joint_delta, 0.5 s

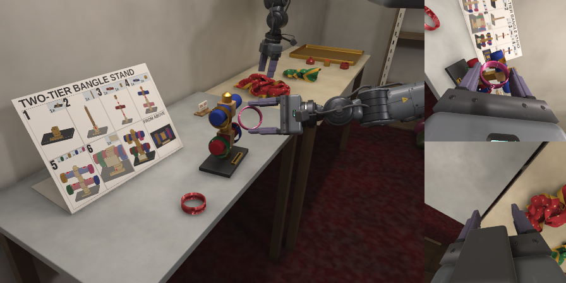R joints 92 40 -125 116 -55 -19 131, 401 -200 157, 13 2 -99, 49 -87 5, 70. L joints -43 35 3 116 9 4 -90, 404 371 192, 97 -11 -20, 11 -53 84, 62. Torso joints 577. Base. Camera 358 1152 532, 17 -87 -47, -98 -20 1

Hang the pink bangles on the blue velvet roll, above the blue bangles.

L544481414495424606605495 B500500500
